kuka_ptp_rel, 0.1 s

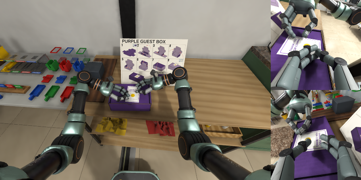R joints 29 -3 81 60 -98 26, 564 -26 904, 2 89 -46, 99 -9 -13, 23, tips 0 -21 146, 12 19 147, -12 20 147. L joints 25 4 83 72 -106 22, 512 42 898, -13 -88 -45, -99 8 13, 0, tips 0 7 144, 12 -3 146, -12 0 144. Torso joints 651. Base. Head 1 50. Camera 128 -24 1411, 64 2 -77, 2 -100 -2

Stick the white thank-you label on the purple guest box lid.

R: PTP_REL {A1 -1.43, A2 -0.18, A3 2.26, A4 -0.08, A5 -0.48, A6 0.68}
L: PTP_REL {A1 1.30, A2 -0.27, A3 -2.03, A4 -0.47, A5 0.22, A6 -0.73}
L: GRIP(0.4)
